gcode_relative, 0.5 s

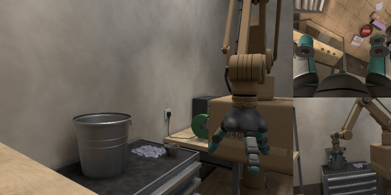R 577 79 251, 0 0 -100, 0 100 0, 133, tips 0 -80 120, 70 40 120, -70 40 120. Camera 1140 210 445, -78 -62 -9, -62 78 0

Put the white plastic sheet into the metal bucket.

G91 G1 X-0.2 Y-0.4 Z-48.0
